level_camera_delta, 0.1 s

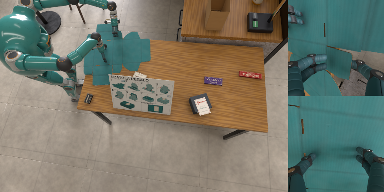R -435 1346 840, -1 100 1, -19 -1 98, 102, tips 0 -60 145, 12 59 146, -12 59 146. L -345 1355 1031, 0 87 -49, -1 49 87, 40, tips 0 29 129, 12 -28 130, -12 -28 130. Base. Camera 1364, -8 94 33, 100 8 0

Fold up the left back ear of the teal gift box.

R502515498499500501497t500503501i500500500m500501500 L503474492502500500499t500500500i500500500m500500500 B500500500
